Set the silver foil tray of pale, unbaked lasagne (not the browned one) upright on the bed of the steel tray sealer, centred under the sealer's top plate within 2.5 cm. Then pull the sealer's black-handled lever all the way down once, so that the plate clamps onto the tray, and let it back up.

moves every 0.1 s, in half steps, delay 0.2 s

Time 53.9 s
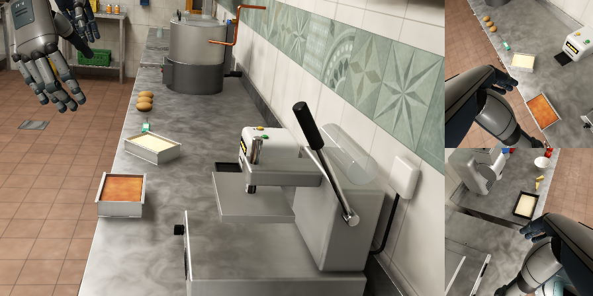C523 R454546416547576544511545411093t515490622i521603619m504605623r487605619l472601598e385550363 L426547524538587468501465406093t515510622i521397619m504395623r487394619l472398598e344550541

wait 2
Li501500500r500508502l500502501
Li502500500m501500500r500536501l501519507
Li502500500m502500500r501558485l504543503
Lr503561464l509560482
Lr504538462l509548468
Lr503516472l507525471
Lr501504488l503508483
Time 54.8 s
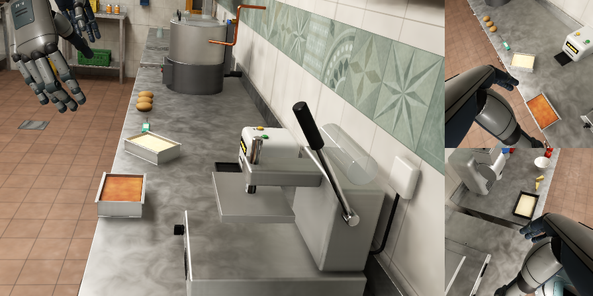C523 R454546416547576544511545411093t515490622i521603619m504605623r487605619l472601598e385550363 L426547523538587468501465406093t515510622i523397619m506395623r488452607l475441602e344550541

Lt500499500i500501500m500501500r500501494
L503514509504502501500t500488500i500511503m500512500
L506536526514504500500l501500499
L509556543522506500500t500489500m500511500
L513568552526508501500t500488500i500512502m500511500
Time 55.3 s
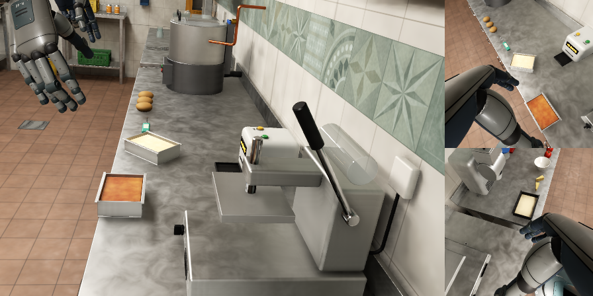C523 R454546415547576544511545411093t515490622i521603619m504605623r487605619l472601598e385550363 L426548524538587469500467406093t515507622i523399620m506398623r491468579l481468571e344550542

L515578556530510502500t500489500i500518501m500512500
L514582558532510503500t500491500m500512500
L514582558532510503500t500494500i500510500m501512500
L514582558532510503500t500495500i500511500m501512500e492554540
L514582558530510502500t500495500i500505500m500513500e496562541
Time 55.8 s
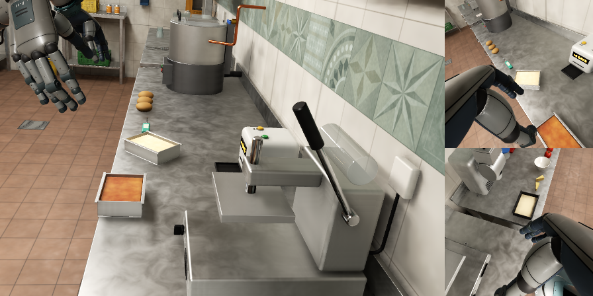C523 R454546416547576544511545411093t515490622i521603619m504605623r487605619l472601598e385550363 L430567539535593489492491401054t515489622i523422623m506418623r491468579l482468571e341561553

L514582558530508502500t500493500i500507500m500506500e493562539
L514580558530508502500t500491500m500505500e489560534
L514584558533510501500t500491500e488568531
L514582558533510501500t500497499i500503499m500504499r500501499e486568527
L512584560530510502500t501486496i499508498m499508497r500501496l501500497
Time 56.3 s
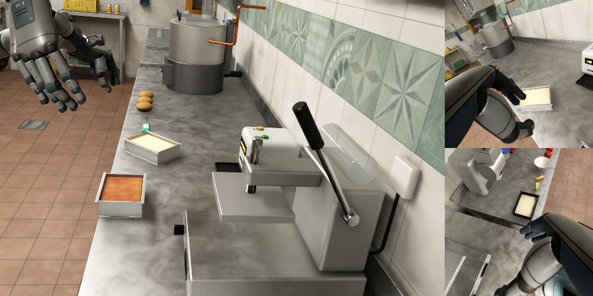C523 R454546416547576544511545411093t515490622i521603619m504605623r487605619l472601598e385550363 L433590556533593514483520404032t515479622i523433623m506432623r491468579l482468571e339577563

L512584560530510502500t500495498i500502499m500502499r500501499l501500500
L512584560533510501500t501488497i500504499m500504498r500501497l501500498
L514584558533508501500t501486496i499506499m500505498r500501496l502501496
L512584557530508502500t501488496i499506499l502501496
L512584557530510502500t499509503i501493501m500493502r500499502l500499502
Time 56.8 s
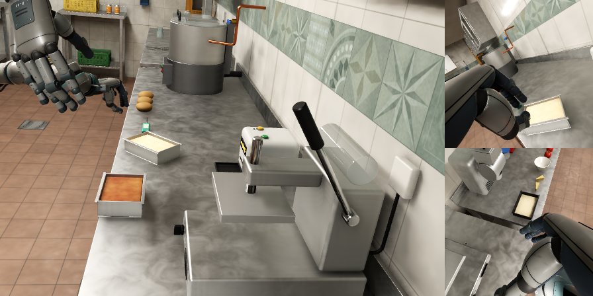C523 R454546416547576544511545411093t515490622i521603619m504605623r487605619l472601598e385550363 L437612572534586538473548416014t516467620i523438622m506438621r491469577l482468569e334594569

L512582560532510500500m500491503r500499503l500499502
L512580557530510502500r500499503l500499502
L509572550526508501500l500499502
L508560542522508500500r500500501
L507544532517506500500
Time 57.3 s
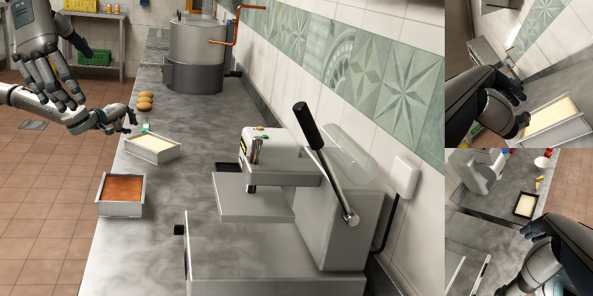C523 R453546416547576544511545411093t515490622i521603619m504605623r487605619l472601598e385550363 L440634589537572558465569436020t515469621i524434622m506434622r491469577l482468568e330605570

L505528521512504501500l500500501
L502510508l500500501
hold
L500500500
hold
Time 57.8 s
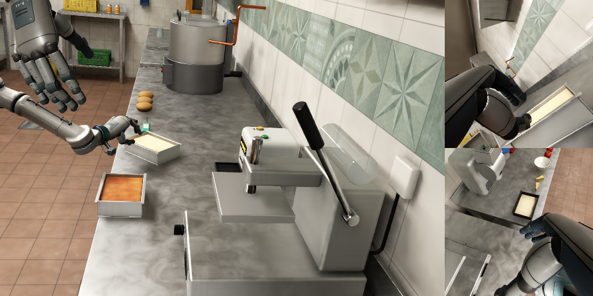C523 R454546416547576544511545411093t515490622i521603619m504605623r487605619l472601598e385550363 L442645596540564565462576448023t515471622i524434623m506434623r491469578l482467570e332605570

hold
L503508502
L505522506
L509532508
L512534508
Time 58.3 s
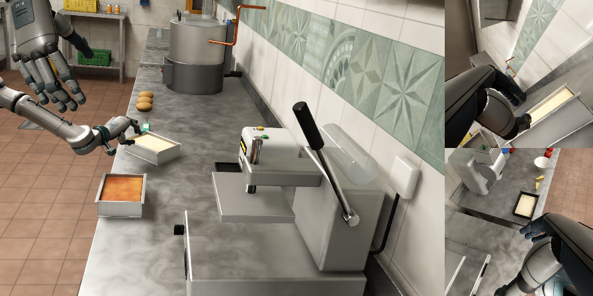C523 R454546416547576544511545411093t515490622i521603619m504605623r487605619l472601598e385550363 L442645596540564565462576448023t515471622i524434623m506434623r491469578l482467570e333604570

L512534511
L512532511
L512526511500502500500
L511518512
L508512510
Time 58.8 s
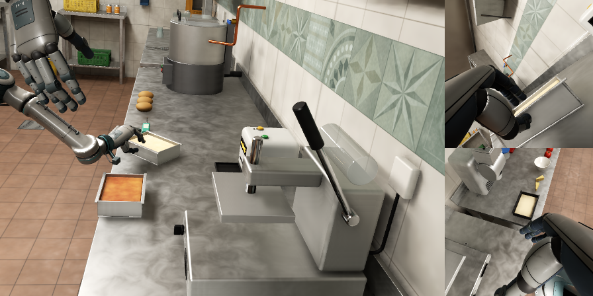C523 R454546416547576544511545411093t515490622i521603619m504605623r487605619l472601598e385550363 L445654599540564565462576448023t515471622i524434623m506434623r491469578l482467570e341601570

hold
hold
Li500499500m500501500
Lt500496500i500502500m500504500
hold
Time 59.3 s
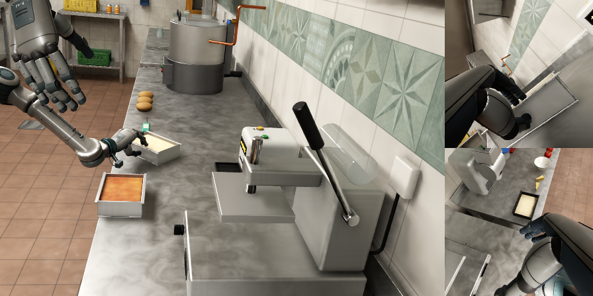C523 R454546416547576544511545411093t515490622i521603619m504605623r487605619l472601598e385550363 L447657601540564565461576448023t515471622i524434623m506434623r491469578l482467570e344600569

Lt500496500m500504500
Lt500496500i500503500m501500500
Lm500499500
Lt500497500i500503500
Lt500497500i500503500
Lt500497500i500498500
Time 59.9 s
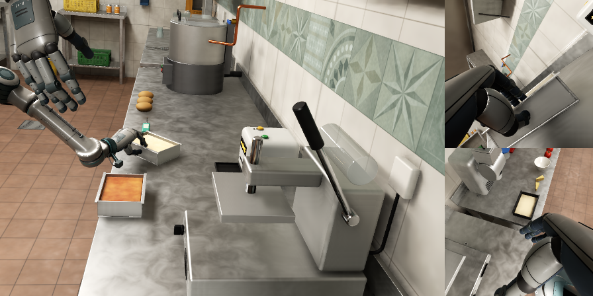C523 R454546416547576544511545411093t515490622i521603619m504605623r487605619l472601598e385550363 L447657601540564565461576448014t515465622i524437623m507436623r491469578l482467570e344600569

Lt500497500
Lt500497500
Lt500501500i500503500m500501500
Lt500494498i499506499m500504499r500500498l501500499
Lt500493497i499507499m500505498r500501496l501501498
Lt501492497i499506499m500505498l501501497
Lt501492497i499506499m500505498r500501496
Lt501492497i499507499m500506498r500501496l501500498
L500500500t501491496i499508498l501500498
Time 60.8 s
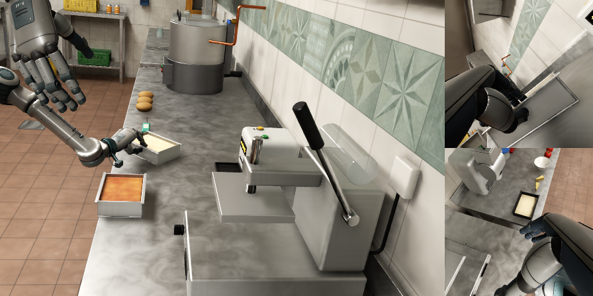C523 R454546416547576544511545411093t515490622i521603619m504605623r487605619l472601598e385550363 L447657601540564565461576448008t515460621i524438623m506437623r491469576l482468567e344600569

Lt502490496m499507497r500500497
Lt502489495i499509498r500500497l501500499
Lt502488495i498510498m499508497r500500497
L500500500501500498500
Lt502487494i498511497m500510496r500500497l501500499
hold
Lt503485493i498512497m500511495r500500497l501500499
Lt503484493i498513497r500500497
Ll501500499
Lt501492497i499506499m499505498r500500499
Lt500501500i500499500m500499500r500500501l500500501
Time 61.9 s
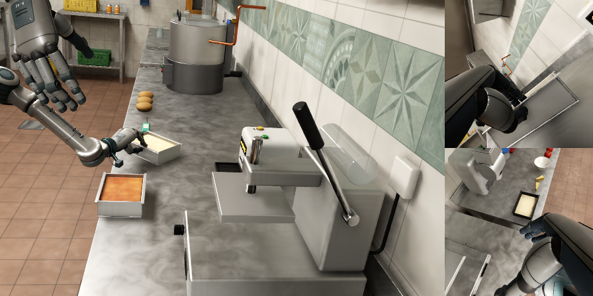C523 R454546416547576544511545411093t515490622i521603619m504605623r487605619l472601598e385550363 L447657601541564565462576448005t515459620i524439623m507438623r492470569l483469562e344600569

Lt500502500i500497500m500497500
Lt500504500i500495500m500496500
hold
Lt500504500i500499500m500499500
Lt500505501i500502500m500502500r499499503l500500502
Lt500506501i500502500m500502500
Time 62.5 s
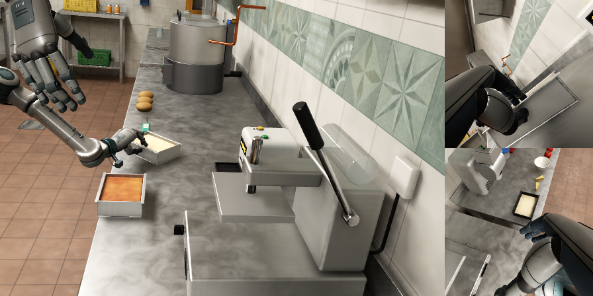C523 R454546416547576544511545411093t515490622i521603619m504605623r487605619l472601598e385550363 L447657601541564565462577448013t515462620i524434623m507434623r492470570l483469562e344600569

L500498500t500505501r499499503l500500502
L500496500t500503501r500499503l500499502
Ll500499502
L499498502r500500502l500499502
Lr500500503l500499505
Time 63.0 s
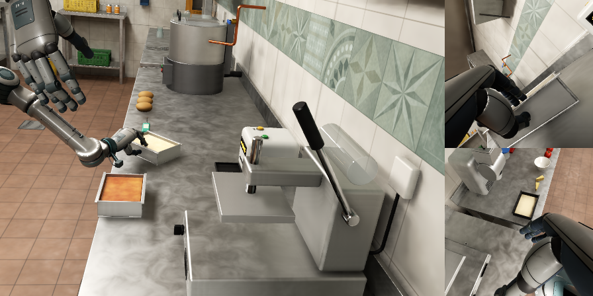C523 R454546416547576544511545411093t515490622i521603619m504605623r487605619l472601598e385550363 L447657601541564565462577448018t515468621i524435623m507435623r491469574l482469565e344600569

L500500500r500500502
Lt500499500i500501500m500501500
Lt500495500i500505499m500505500l500500502
hold
Lt500495500m500505500
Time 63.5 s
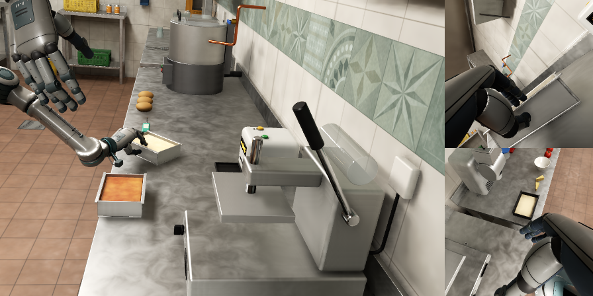C523 R454546416547576544511545411093t515490622i521603619m504605623r487605619l472601598e385550363 L447657601541564565462577448018t515468622i524436623m507436623r491469578l482468570e344600569

Lt500496500i500497500m500500499
Lt500496500
Lt500496500
Lt500496500i500497501
Lt501493497i499502500m499505498r500500499l501500500
Lt502482491i499509498m499511496r500501496l501501497
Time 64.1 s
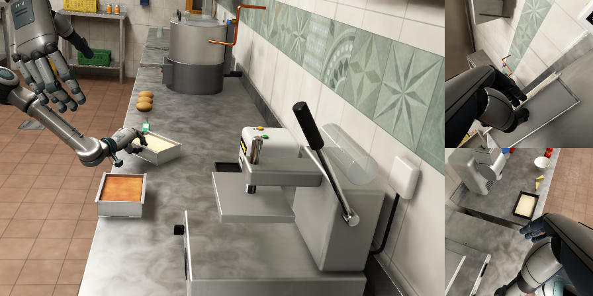C523 R454546416547576544511545411093t515490622i521603619m504605623r487605619l472601598e385550363 L447657601541564565462577448010t515461622i524435623m507437623r491469578l482468570e344600569

Lt502486493i499507498m499510496l501501496
Lt501490496i499505499m499510497r500501496
Lt501498499i499503499m500508497r500501496l501500497
Lt499505502i500499500m500503499r500501496
Li500499500r500500498l501500500
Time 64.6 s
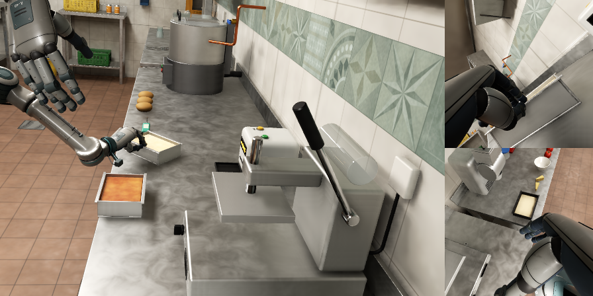C523 R453546415547576544511545411093t515490622i521603619m504605623r487605619l472601598e385550363 L447656601541564565462577449000t516451618i523439622m506441622r492470575l482469566e343600569

Lt500502501m500501499
L495500497t500502501i500499501m500501500r500500501l500500502
L492490490t500507501i501498500m500498500r500499502l500499502
L485474483t500514502i501497500m500495500r499499503l500500504
L481462475499500502500t500514502i501497500m500493501r499499503l500500504
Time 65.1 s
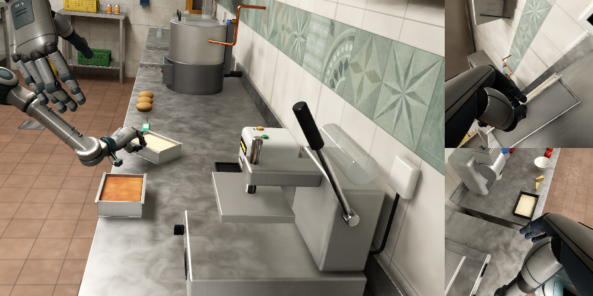C523 R454546415547576544511545411093t515490622i521603619m504605623r487605619l472601598e385550363 L446656601541564565462577449002t515456620i523437623m506440622r492470574l482469566e343600570

L479462474i500498500r500499503l500499502
L481466478l500499502
L489480488
L498492496
hold
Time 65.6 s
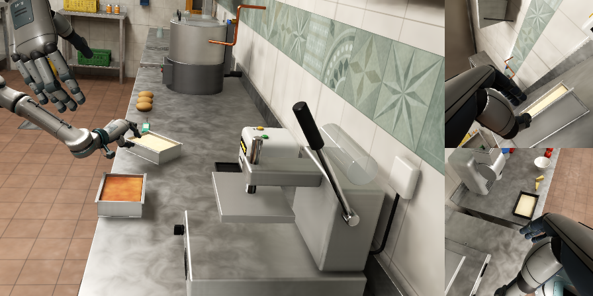C523 R453546415547576544511545411093t515490622i521603619m504605623r487605619l472601598e385550363 L441646595540565565461576448022t515470622i524434623m506434623r492468578l482468570e333604570

hold
L499502502
L504512508
L511526515
L516532519
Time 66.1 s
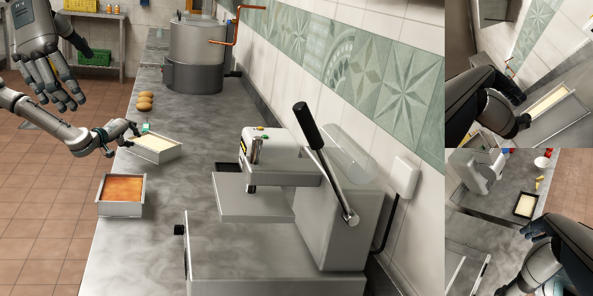C523 R453546416547576544511545411093t515490622i521603619m504605623r487605619l472601598e385550363 L441646595540565565461576448022t515471622i524434623m506434623r492468578l482468570e332605570

L517532521
L515528520
L514526519
L515522517
L511516515
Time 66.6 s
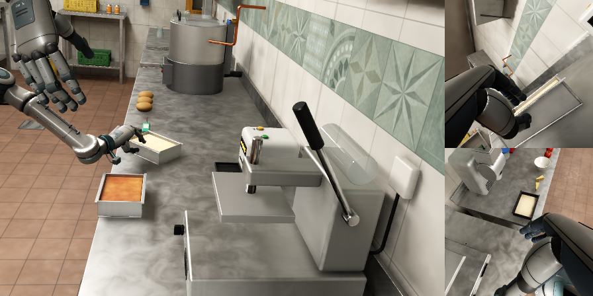C523 R454546416547576544511545411093t515490622i521603619m504605623r487605619l472601598e385550363 L445655600540565565461576448022t515471622i524434623m506434623r492468578l482468570e340600570

L506508509
L502502501
hold
hold
Lt500494500i500505499m500505500
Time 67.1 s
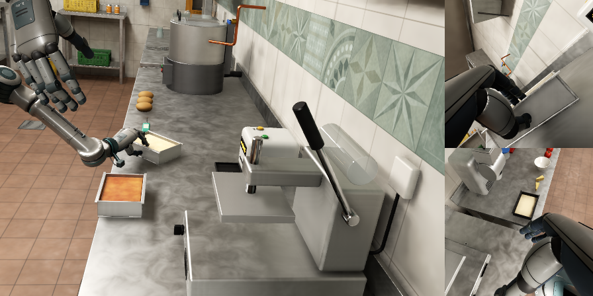C523 R454546416547576544511545411093t515490622i521603619m504605623r487605619l472601598e385550363 L448658603540565565461576448022t515471622i524434623m506434623r492468578l482468570e345599569

hold
Lm500505500
Lt500496500i500498501m500505500
Lt500496500m500501500
Lt500499500
Lt501488495i499507498m499508496r500501498l501500499
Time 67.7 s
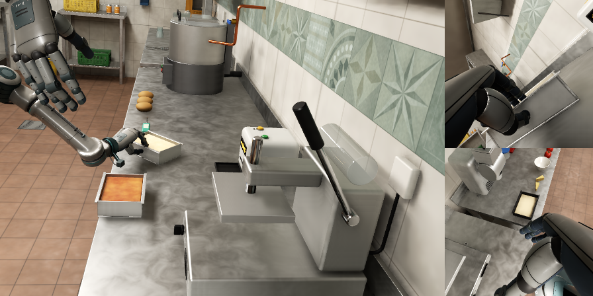C523 R454546416547576544511545411093t515490622i521603619m504605623r487605619l472601598e385550363 L448657603540565565461576448012t515465622i524437623m506438623r492468578l482468570e345599569

Lt503476488i498514496m499516493r500501496l501500497
Lt505468481i497519494m499521489l502501496
L500500500501500498500t505470482r500501496l502501496
Lt505472484m500521489r500501496l501501496
Lt506475485i498517494m503521488r500501496l501501496
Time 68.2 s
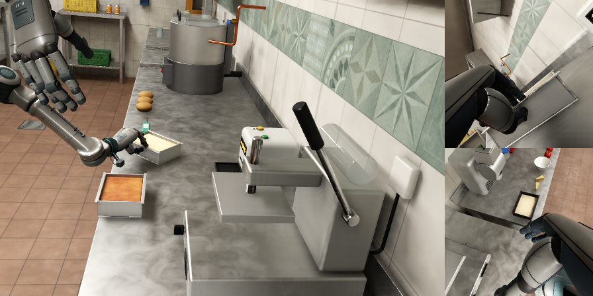C523 R454546416547576544511545411093t515490622i521603619m504605623r487605619l472601598e385550363 L448657602540565565461576448004t514458620i523438622m503440623r492469575l483469567e345599569

Lt506476486r500501496l501501496
Lt504482491i499513496m501517492
Lt501494497i500504499m500505498r500500501l500500501
Lt500501500i500498500m499498500r500499502
Lt500504500i500496500m500496500
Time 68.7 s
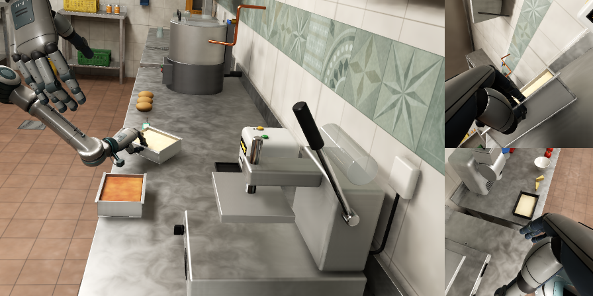C523 R454546416547576544511545411093t515490622i521603619m504605623r487605619l472601598e385550363 L448657603541565565462576448001t514457619i523440622m502441623r492471571l484470561e345599569

Lm500498499l500499502
hold
Li499500500
L500500500
L500504500
hold
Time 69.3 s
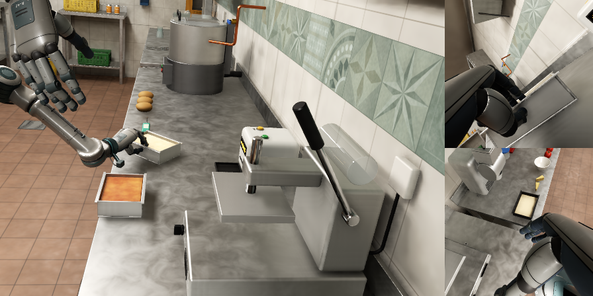C523 R454546416547576544511545411093t515490622i521603619m504605623r487605619l472601598e385550363 L448658602541564565462577448010t514460619i522435622m503436623r492469573l483469564e345599569

hold
hold
Lt501503503i502498500m504505500r499499505l499498507
hold
Lt501502503m503500500
Lt501498501i500498500
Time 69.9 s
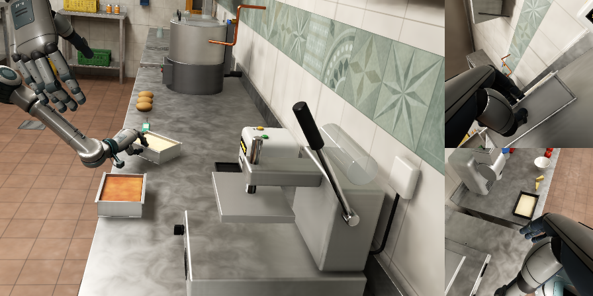C523 R454546416547576544511545411093t515490622i521603619m504605623r487605619l472601598e385550363 L448658603541564565462577448012t514462620i523434623m505437623r492469576l483469567e346599569

Lt501497499i500501500m500505498
Lt502484493i499508499m499514495r500501496l501501498
Lt504472484i498515496m498520491l501501496
Lt505470482i498516495m498521489r500501496
Lm499523488r500501496l502501496
Lt505475486i498515495r500501496l502500496
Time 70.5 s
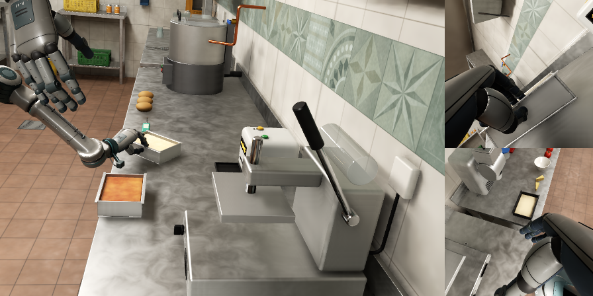C523 R454546416547576544511545411093t515490622i521603619m504605623r487605619l472601598e385550363 L448658602541564565462576448006t515458619i523436622m505438624r491469576l483469567e346599569

Lt503478488i498515495m497523488r500501496l501500496
Lr500501496l501501496
Lr500501496l500501496
L500496500500500500500r500501496l500500497
L500484500499500502500r500501496
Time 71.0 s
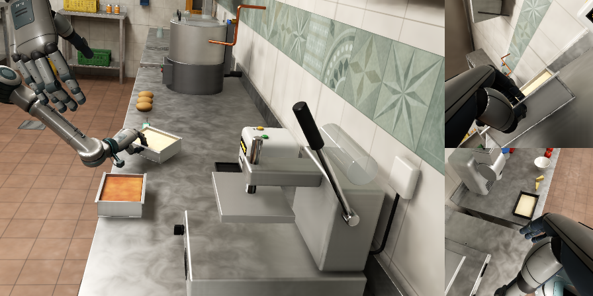C523 R454546416547576544511545411093t515490622i521603619m504605623r487605619l472601598e385550363 L448658603540565565462576448001t516455618i523438622m507440623r492471571l484470561e345599569

L500468500499500502500i499513496r500500496l500499499
L500448500497502501500i499512496r500500496l500499499
L498440499496502502500
L499436497496500502500r500500496
L499440497498500503500
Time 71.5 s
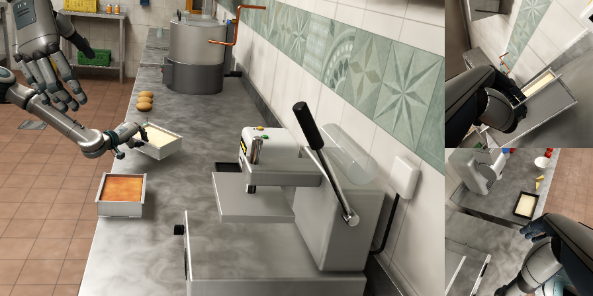C523 R454546416547576544511545411093t515490622i521603619m504605623r487605619l472601598e385550363 L448651603539568562459573445001t515456619i523439621m507441623r492471566l483469557e341600570

L501450498499500502500
L500468500500500500500
L498484499
hold
hold
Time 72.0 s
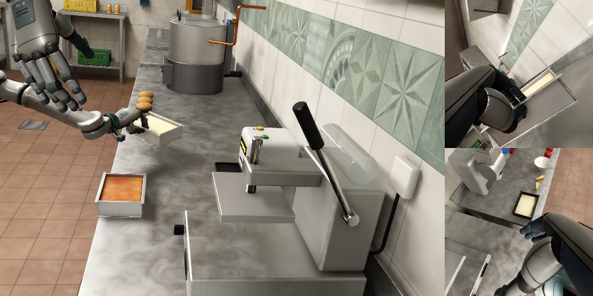C523 R454546416547576544511545411093t515490622i521603619m504605623r487605619l472601598e385550363 L448640603537571559457570443001t515456619i523439621m507441623r492471564l483469556e335600570

hold
R514500500493494495500t500512500i500489503m500488500r500488500l500492504 L508494478503502499500
R529498503485488490500 L514492459503508499500
R543500505480482486500t500511500i500490503m500489500r500490499l500492504 L524490441501512498500
R548500504476480486500t500512500i500491502m500489500r500490499l501493503 L528490432501514498500t503478488i498511497e524486497
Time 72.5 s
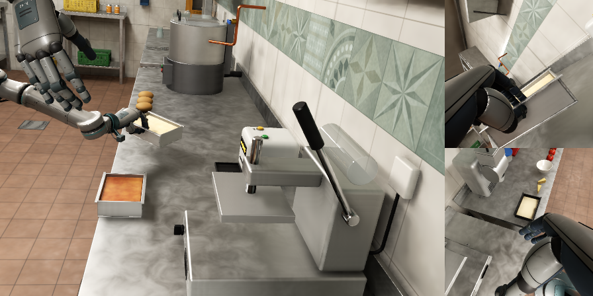C523 R456546416548577543515541410087t515496622i521598621m504599623r488599620l472598601e386550363 L449639600538571559456570443001t515456619i523439621m507441623r492471564l483469556e335600570

R553498505474478485500t500508500m500498500r500492500l501492503 L531488419503514499500e529482496
R552498506475478483500t500507500i500491501r500494500 L531486412503516499500m498522487
R550498505475478483500t500499500i500496500m500495500r500495500l500497501 L533486409501518498500
R550498505475478483500t500499500m500495500l500498501 L535486410501518498500
R552500506475478483500t500501500i500499500 L535486410502518497500
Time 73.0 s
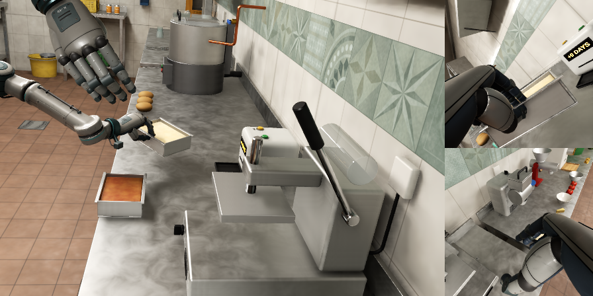C523 R470545418550579535537516409063t515510622i521584623m504591623r488586619l473586605e391551366 L457637579545572553449570450001t515456619i523439622m506441623r492471564l483469556e342595569

R552500506476478481500t500503500i500499500m500497500 L535488410504518498500
R550498505476478481500t500506499i500497500l500499500 L532490411503516499500
R550500505475478483500t501520497i500490500m500494499 L533488409501516498500e548480480
R550500505475478483500t500505500i500499500m500498500 L532490411501516498500
R550498505475478483500t501513498i500495500m500495499 L534492412501516498500
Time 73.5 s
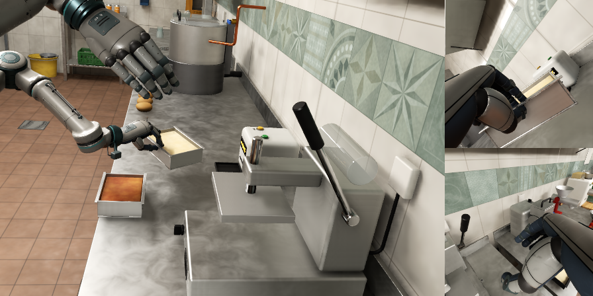C523 R485545420556578527556487418054t515513622i521581623m504583623r488583619l473584606e396554367 L467635554553571545442570459001t514456619i523439622m505441623r492471564l483469556e355586564

R550498505475480483500t500490501i500506500m500502500 L534492412501516498500
R552500506474478482500 L533492409501516498500
R550500505475478483500 L535494410501516498500e552494467
R550500505476478481500 L535494410501516498500
R552500506475478483500e523528494 L533496409501516498500
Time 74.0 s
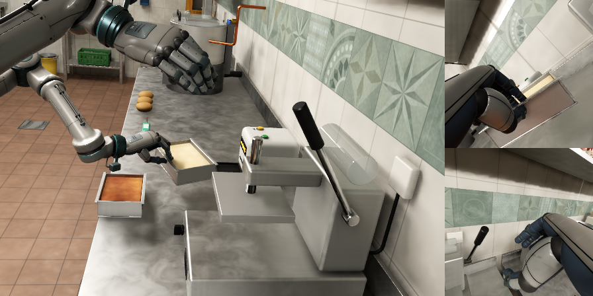C523 R499545422563575520568460438052t515515622i521582623m504582623r488583619l472584606e402559366 L477634530559572537436570468001t514456619i523439622m505441623r492471564l483469556e369581556

R550500505475478483500 L534498412502514497500
R550498505475478483500 L534498412502514497500
R550498505475478483500 L532498411501514498500t504478488i499511496m500522487
R550500505475478483500 L532498411501514498500e543510455
R550500505476478481500 L534500412499514497500
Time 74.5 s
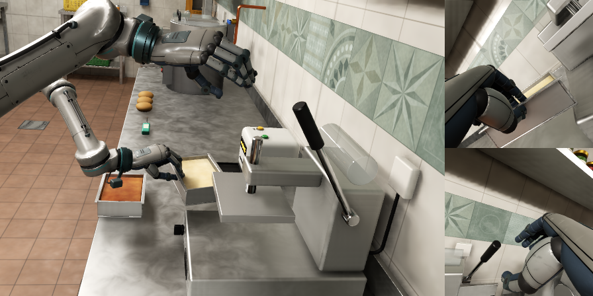C523 R514544424570569516570437466055t515513622i521583623m504583623r488583619l472584606e407565366 L487634505564571529432570477001t514456619i523439622m505441623r492471564l483469556e383580544

R550500505476478481500 L534500412499514497500
R549498507475478483500 L533500413501512498500
R545498505477478484500 L529498418502512497500
R541498504479482485500 L526500430501510496500e527522460
R531498504484486489500 L523502448499508497500e520522470
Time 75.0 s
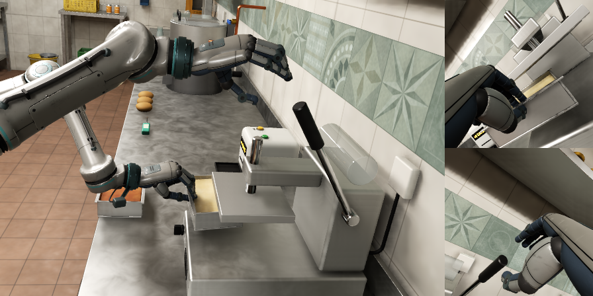C523 R528544426577562516563422497055t515513622i521583623m504583623r488583619l472584606e413570368 L497635480566572521429569486001t514456619i523440621m506441623r492471564l483469556e395583530

R523498506487488491500 L522506461501506498500
R512498501 L522508471502506497500
R503498499499498497500 L521510476m499522486
L521514480499504497500t503479488
L520516482
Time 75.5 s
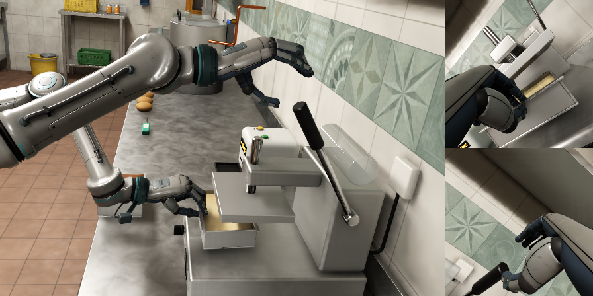C523 R536544426580558517556418513055t515513622i521583623m504583623r488583619l472584606e416573372 L504638468568572516429570491001t514456619i523440621m506441623r492471564l483469556e401588521

L519514486
L515510489
L507504493501502498500
Lt502479489
hold
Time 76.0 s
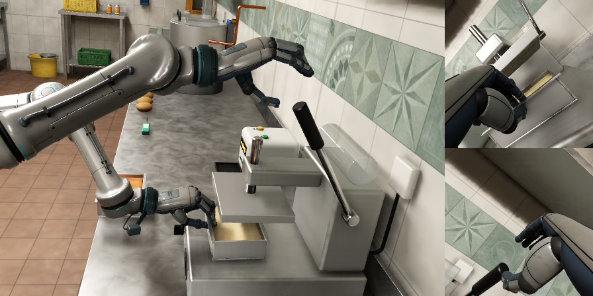C523 R535544426580557517556418512055t515513622i521583623m504583623r488583619l472584606e416573372 L510642464568572515429570491001t515456619i523439621m505441623r492471564l483469556e404593515

hold
L503500499502500489500t501486494i499508497m500518489
L506502499504502481500t500491497i499505498m500515491
L512502501504502476500t500494498i499503499m501514492
L518504502503502475500t501495499i499502500m502513493
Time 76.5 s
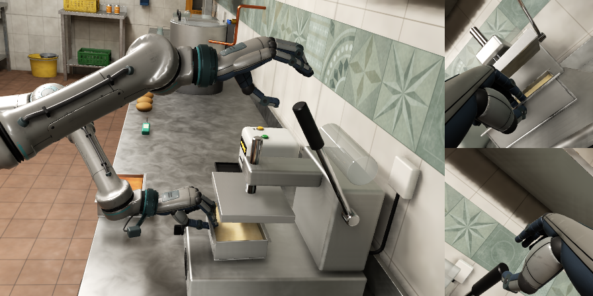C523 R535544426580557517556418512055t515513622i521583623m504583623r488583619l472584606e416573372 L510642464571569515432573492002t514457619i523439621m504441623r492471564l483469556e404594515

L519506501503502478500t501494498i500501500m499512494
L520508502501500484500t503491496i500499500m499507497
L516510501501500491500t502495498i501496501m499502499r500499499l501500502
Lt502497499r500499501l501500504
Lt501500500m499505498r500499502l501500505
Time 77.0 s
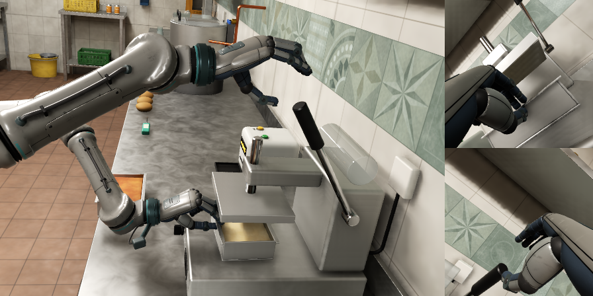C523 R535544426580557517556418512055t515513622i521583623m504583623r488583619l472584606e416573372 L514641464583554515446584495004t514459620i523439621m507442622r492471564l483469556e405598511

Lr500500502
Rt500504500i500498500m500495500r500496500 L500508500498500503500m500505498l500500502
Rl500496501 Lm500501500r500500499l500500499
L497508501t499501500i500499500m500499500r500500498l500500498
Rm500499500l500501500 L496506499t499503500i500497500m500497500
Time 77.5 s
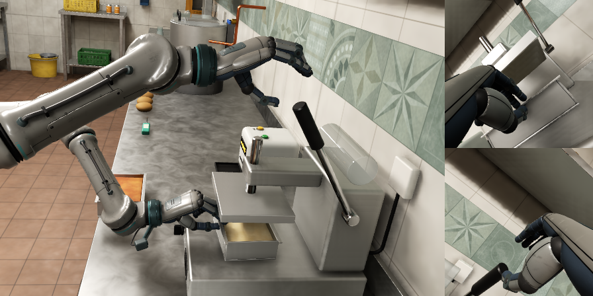C523 R535544426580557517556418512052t515514622i521582623m504580623r488581619l472584606e416573372 L515641464583554515446584495005t515458620i524435623m507440623r492471568l483469560e406599510

Ri500499500r500499500l500499500 Lt499505500i500495500m500496499
L497504501t500513501i500493500m500492499r500500503l500499504
Rt499497500i500499500l500499500 L494502501t500513502i500497500m500492499r499499505l500500508
Ri500499500l500499500 L494498501t501510502i500500501m500495500r499499506l500500505
R500502500 L493498500t501506501i500501500m500499500r499498505l500499508e501504506
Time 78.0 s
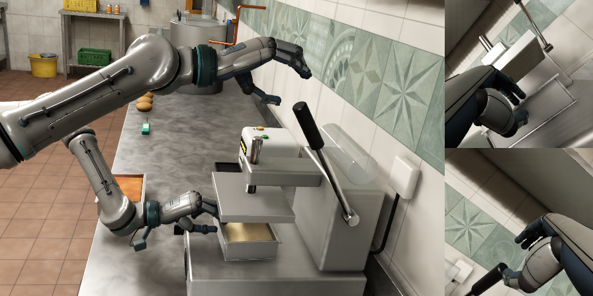C523 R535544426580557517556418512047t516517622i521580623m504578623r488579619l472581606e416573372 L514642464582555514445584494021t514466620i524429623m507431623r492471568l483468560e405599511

R507510505t500501500i500504500 L480498498i500501500m500502500r500499503l500499506
R514518507t501509499i500499500m500498500 L463496497t500502500r500499503
R519522511t500503500i500499500m500500501 L451490498r500500502l500499503
R520526509i500499499m500501500 L442486504499500502500
R520530509i500499500m500501500 L442476521500500507500r500500501l500500502
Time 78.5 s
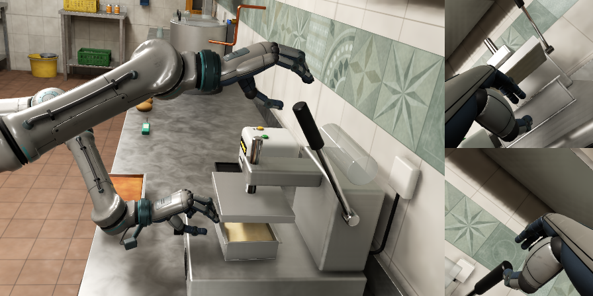C523 R537547427580557517556418512045t515519622i521581623m504577623r488579619l472580606e417574373 L508641463582555514445584494030t515475622i524430623m507430623r492468577l482468569e405596513

R520530509t500499500i500502500 L446468540498500513500
R520530509t500499500i500498500l500498501 L453460555499500516500l500500501e457456573
R520528506 L458458561498500518500e451462575
R517526507 L465462554499500516500e454472563
R512520504l500502500 L473472540499500512500
